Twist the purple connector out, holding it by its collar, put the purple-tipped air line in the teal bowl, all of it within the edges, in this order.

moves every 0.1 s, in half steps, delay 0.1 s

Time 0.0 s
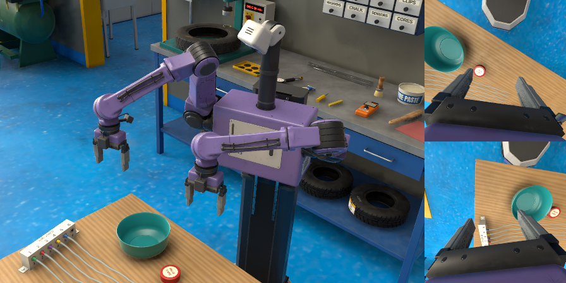C530 R421724601500600500590500456094e495636625 L500727550500600500590500456094e583661547

hold
B500500498
B501500492
B502500484
B502500475
L497500501 B503500467
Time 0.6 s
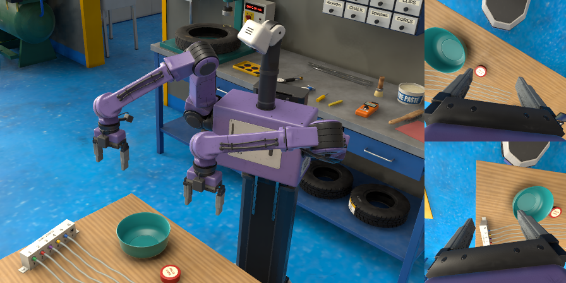C530 R420724605500600500589500454094e494636627 L497727551500600500589500454094e579661546

R498500503 B504500459
B505500452
B505500445
L499500502 B506500439
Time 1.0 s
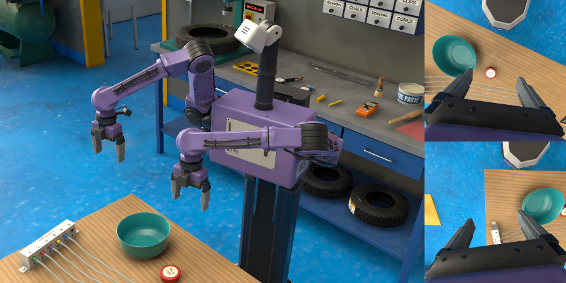C530 R415724620500600500582500443094e491636634 L485727557500600500583500444094e565661542

B507500433
R499500502 B507500427
R499500502 L498500501 B507499422
B508499419
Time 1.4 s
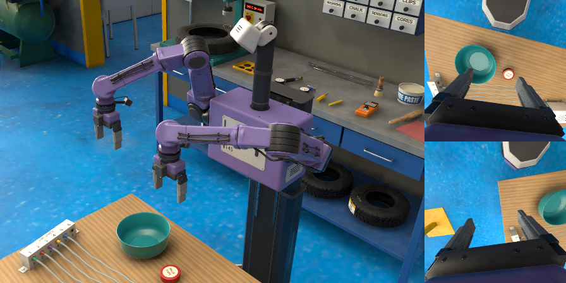C530 R411724646500600500570500428094e488636645 L467727571500600500570500429094e542661541

B509499417
B509499414
B508499412
R502500502 B508499411
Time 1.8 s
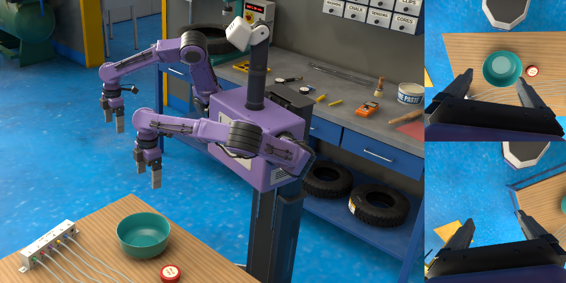C530 R413724678500600500551500414094e487636659 L450727591500600500551500414094e514661545

B509499412
B509499412
B509499414
B508499417
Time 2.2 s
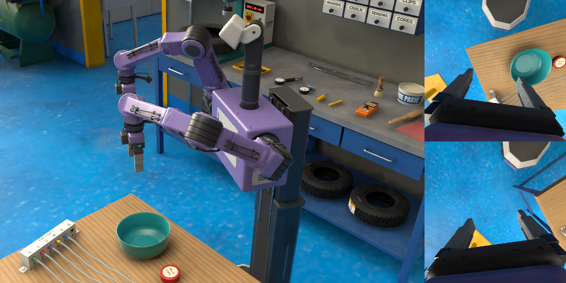C530 R424724711500600500528500404094e491636673 L437727617500600500528500404094e488661555

B508499420
B507499424
B507499429
R499500498 B506499434
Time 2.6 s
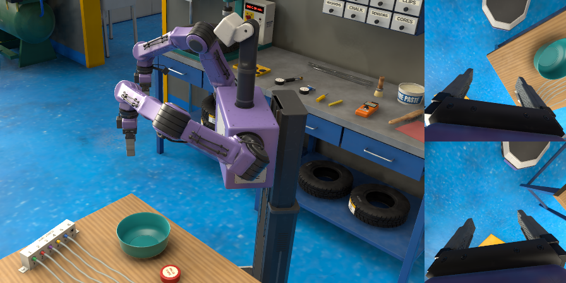C530 R440724736500600500505500400094e496636684 L432727642500600500505500400094e468661570

B506499440
L501500497 B505499446
B505500454
B504500461
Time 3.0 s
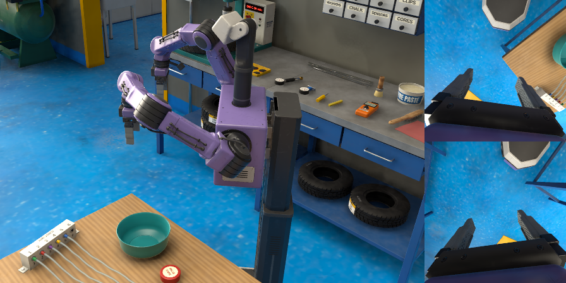C530 R455724752500600500488500401094e501636691 L431727661500600500489500401094e456661583

R500498497 B503500469
B502500476
R499498499 B501500485
R497498497 L500498497 B500500493
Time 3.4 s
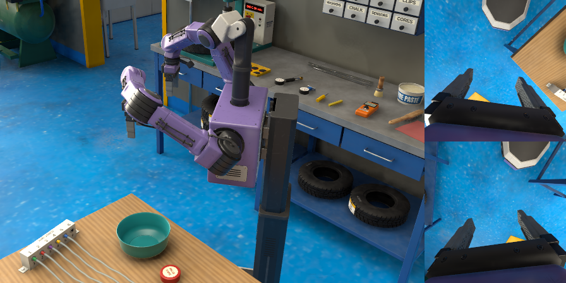C530 R463724759500600500480500402094e504636694 L432727670500600500480500402094e451661589

hold
hold
L500500497
hold
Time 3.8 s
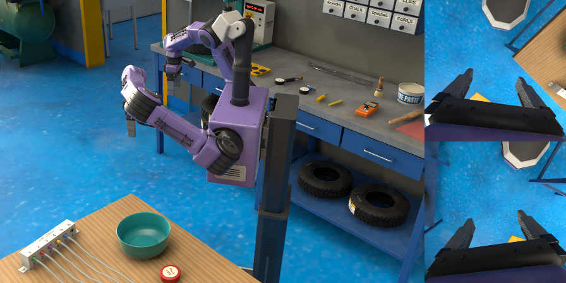C530 R464724759500600500480500402094e504636694 L433727670500600500480500402094e451661589

hold
E501500
E513498
E537493
E570488
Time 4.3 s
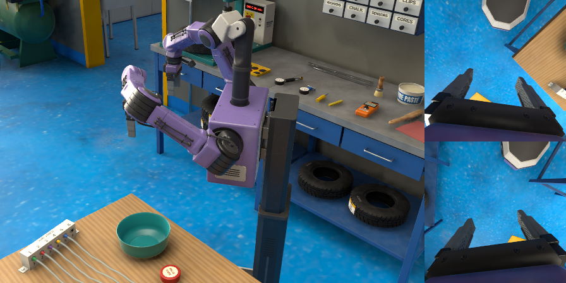C530 R464724759500600500480500402094e504636694 L433727670500600500480500402094e451661589

E603482
E631477
E650474
E659472
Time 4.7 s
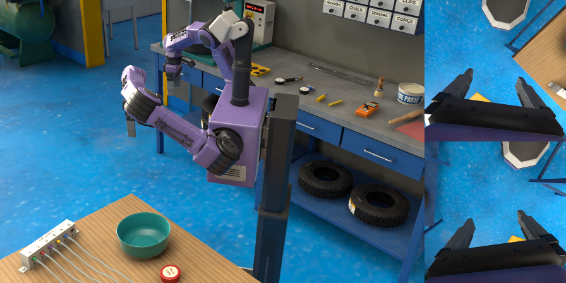C530 R464724759500600500480500402094e504636694 L433727670500600500480500402094e451661589

E656473
E642475
E617479
E584485
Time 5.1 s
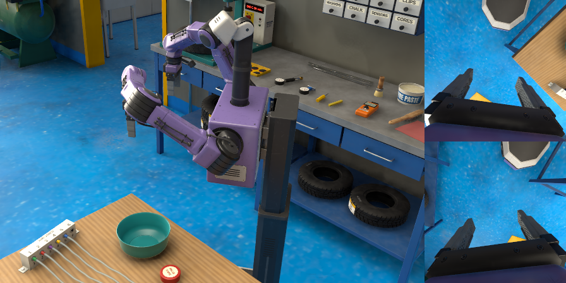C530 R463724759500600500480500402094e504636694 L433727670500600500480500402094e451661589

E549492
hold
hold
hold
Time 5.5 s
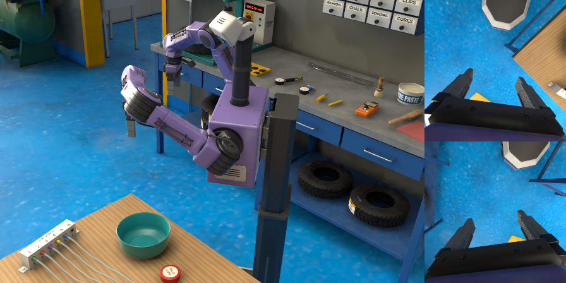C530 R464724759500600500480500402094e504636694 L433727670500600500480500402094e451661589

hold
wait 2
L476498505506496510500
L447496510513492522500
L406490516523488535500
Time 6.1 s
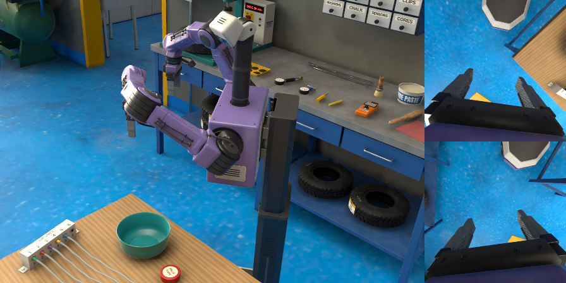C530 R464724759500600500480500402094e504636694 L431727671498600501481501402094e451661589

L377482522531484546493
L347468525542482558500
L327450529551480567491
L318426529559484573500
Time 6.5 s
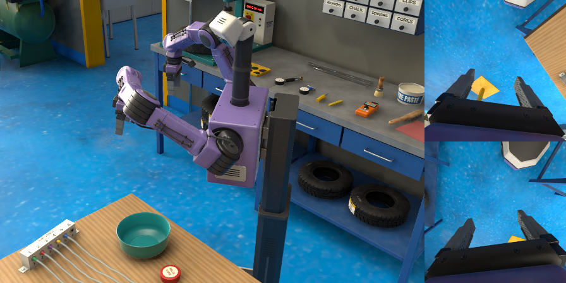C530 R464724759500600500480500402094e504636694 L415725674477596514487511401087e450662586

L319406527567488575486
L331382522573498576500
L350364518577510578482
L383354512578528577500
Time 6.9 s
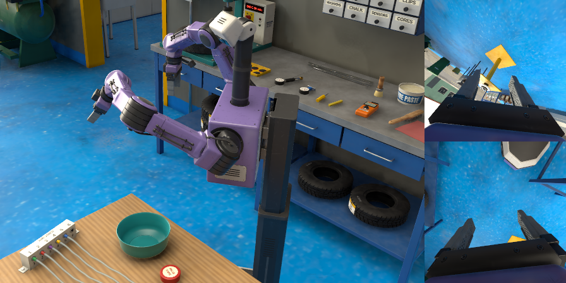C530 R464724759500600500480500402094e504636694 L384710679438566543482541411049e448666576

L423360501573546574482
L475402483555568561500
L520452466533584550495
L551520446506586534500e533474436
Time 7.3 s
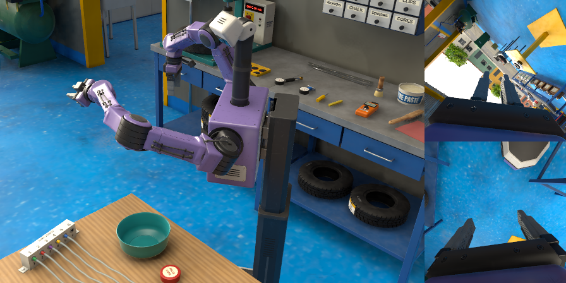C530 R464724759500600500480500402094e504636694 L372691680434525571451557434028e446674566

L566574428480580518500e542438465
L561620409459566503500
L551646391442550491500
L536658377435534484500
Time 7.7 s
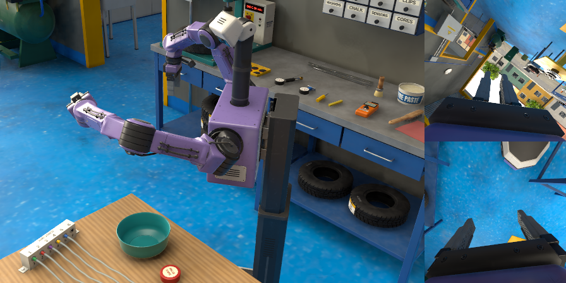C530 R464724759500600500480500402094e504636694 L381701668470523593419545463023e453666557

L523658367431522482500
L515652358429512483500
L507642351429504483500
L501632342428496485500
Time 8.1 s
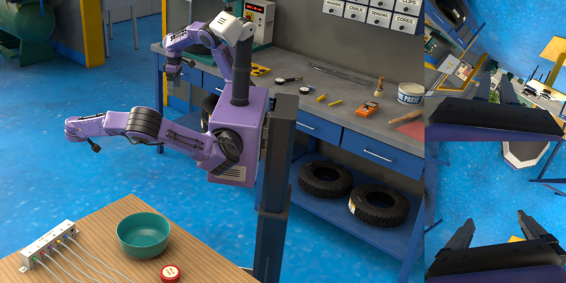C530 R463724759500600500480500402094e504636694 L385725648485557581417537458023e456659560

L496624335428490488500e513460557
L492612325427484489500
L492600318429480490500
L489586312428476492500
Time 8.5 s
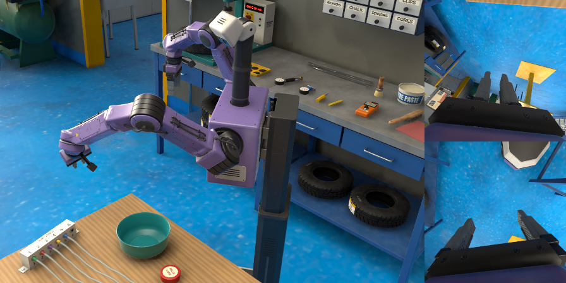C530 R463724759500600500480500402094e504636694 L384745623486583554422524442023e458654568

L489574307427474494500
L490560303427470498500
L492548299427468501500
L493532309431468503500
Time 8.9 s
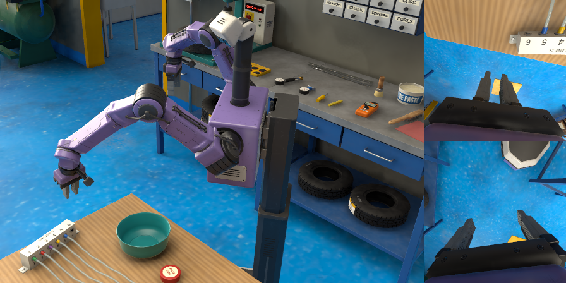C530 R463724759500600500480500402094e504636694 L382757593484597517432502427023e457652579

L495518325437468504500
L497506356448474506500
L499500388457478505500
L499496423469486505500
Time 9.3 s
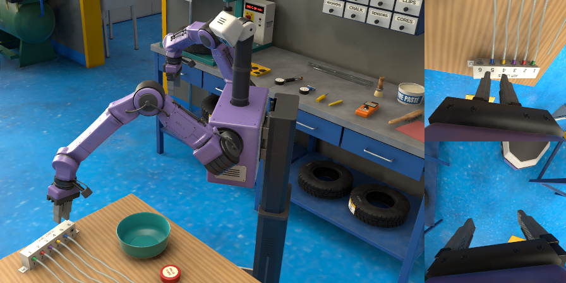C530 R463724759500600500480500402094e504636694 L381760567482597483445476420023e456655590

L501496452
L501498475489494503500
L502500489
hold
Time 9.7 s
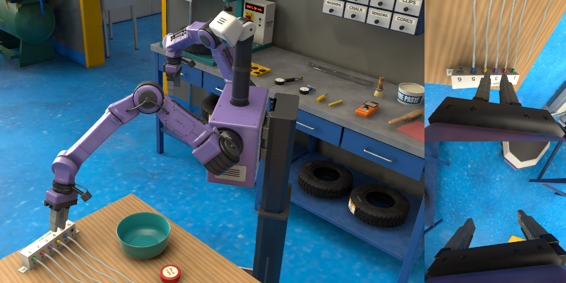C530 R464724759500600500480500402094e504636694 L382760559482594472449466421023e455656593

hold
hold
hold
Le500494477
Le502488450
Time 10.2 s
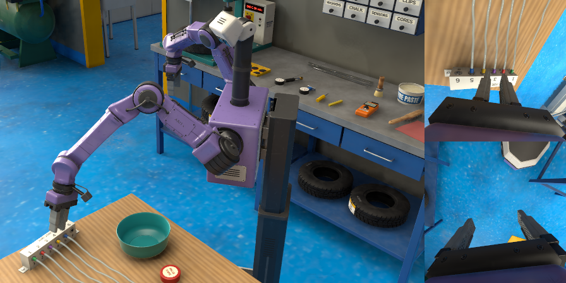C530 R464724759500600500480500402094e504636694 L382760558482594471450466421023e455656593

Le505486426
Le506488415
Le508494409
Le506500404
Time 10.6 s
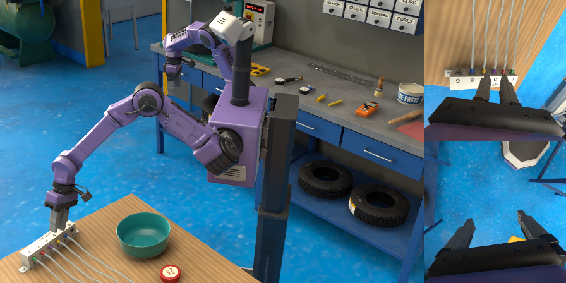C530 R464724759500600500480500402094e504636694 L382760558482594471450466421023e456654581

Le508508400
Le509516396
Le511528392
Le510538390
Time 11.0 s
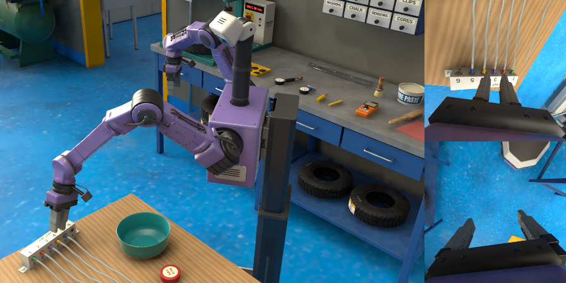C530 R464724759500600500480500402094e504636694 L382760559482594471450466421023e457656565

Le512550391
Le512562393
Le511574399
Le511582407
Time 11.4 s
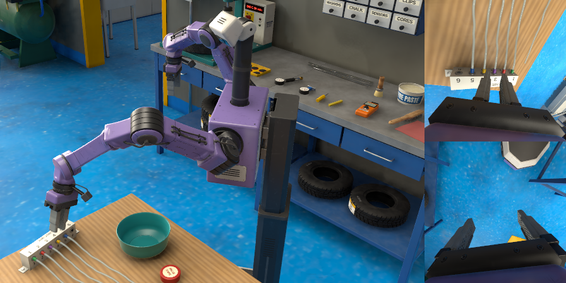C530 R464724759500600500480500402094e504636694 L382760559482594471450466421023e458665548

L498500499e512588417
Le511590430
Le513592440
Le510588452
